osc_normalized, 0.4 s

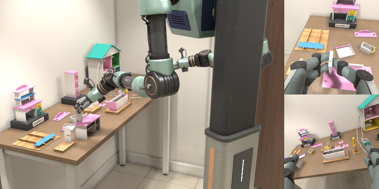R 528 -170 244, 73 64 -26, 57 -77 -28, 126, tips 0 -75 146, 12 74 147, -12 74 147. L 467 345 145, 61 45 -66, 58 -81 -2, 0, tips 0 7 145, 12 -9 146, -12 -10 146. Base. Camera -879 936 682, 78 -54 -31, -57 -82 -1

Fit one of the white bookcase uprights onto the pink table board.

[0.000, -0.002, 0.000, 0.000, 0.000, 0.000, -1.00, 0.000, 0.000, 0.000, 0.000, 0.000, 0.000, 0.000, 0.000, 0.000, 0.004, -0.001, -0.044, 0.000, 0.000, 0.000, 1.00, 0.000, 0.000, 0.000, 0.000, 0.000, 0.000, 0.000, 0.000, 0.000, 0.000, 0.000, 0.000]
